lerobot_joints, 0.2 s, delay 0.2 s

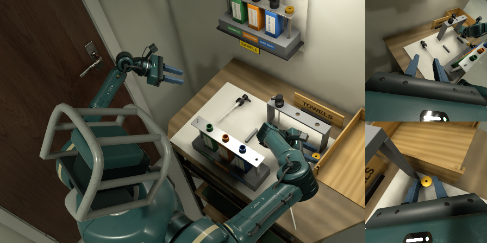R joints 87 12 -124 70 -125 82 128, 603 -201 35, 43 -60 -67, -82 -58 -1, 35. L joints 21 51 5 107 -95 77 -27, 507 308 230, 57 -59 -58, -72 -70 1, 36. Torso joints 407. Base. Camera -20 -464 1203, 32 51 -80, 66 -72 -20
{"right_j1.pos": 87.1, "right_j2.pos": 11.8, "right_j3.pos": -123.6, "right_j4.pos": 70.2, "right_j5.pos": -124.6, "right_j6.pos": 81.5, "right_j7.pos": 128.1, "right_grip.pos": 32, "left_j1.pos": 21.1, "left_j2.pos": 50.6, "left_j3.pos": 4.6, "left_j4.pos": 107.4, "left_j5.pos": -95.3, "left_j6.pos": 76.6, "left_j7.pos": -26.9, "left_grip.pos": 32, "t1.pos": 407.1, "forward.pos": 0.0, "left.pos": 0.0, "turn_left.pos": 0.0}

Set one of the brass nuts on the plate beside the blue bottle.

{"right_j1.pos": 86.4, "right_j2.pos": 11.7, "right_j3.pos": -123.8, "right_j4.pos": 69.1, "right_j5.pos": -125.0, "right_j6.pos": 80.5, "right_j7.pos": 127.8, "right_grip.pos": 32, "left_j1.pos": 21.1, "left_j2.pos": 50.6, "left_j3.pos": 4.6, "left_j4.pos": 107.4, "left_j5.pos": -95.3, "left_j6.pos": 76.6, "left_j7.pos": -26.9, "left_grip.pos": 32, "t1.pos": 407.1, "forward.pos": 0.0, "left.pos": 0.2, "turn_left.pos": 0.0}
